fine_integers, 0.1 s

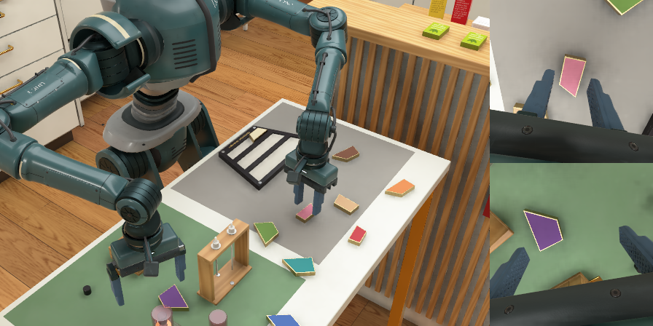R 362 -471 61, 0 -1 -100, -44 -90 1, 110. L 477 -78 36, 0 0 -100, -99 16 0, 41. Base. Camera 917 -964 911, -45 65 -61, 82 57 0
36242,-47064,6135,30537,-7014,15,11000,47659,-7785,3631,-20301,23968,-66,4114,0,0,0

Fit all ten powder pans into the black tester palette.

36230,-47062,6151,30539,-7017,14,11000,47623,-7825,2229,-20388,23880,-122,4114,4,-4,0
